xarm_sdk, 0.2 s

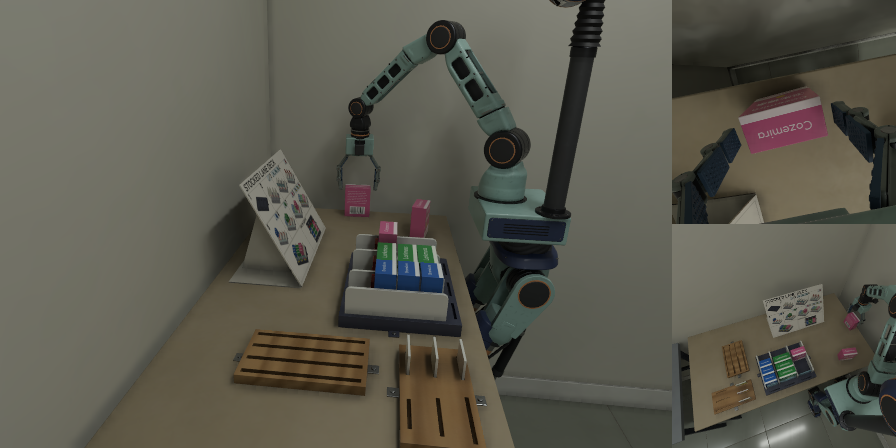R 467 -250 94, 0 -8 -100, -100 -7 0, 111. Base. Camera 365 1412 570, 10 -93 -35, -99 -11 2
arm.set_servo_cartesian([467.0, -250.0, 93.9, 179.9, -4.5, -85.9])
arm.set_gripper_position(684)
base.move(0.0, 0.0, 0.0)

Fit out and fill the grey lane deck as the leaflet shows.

arm.set_servo_cartesian([467.2, -250.1, 92.4, 180.0, -4.6, -85.9])
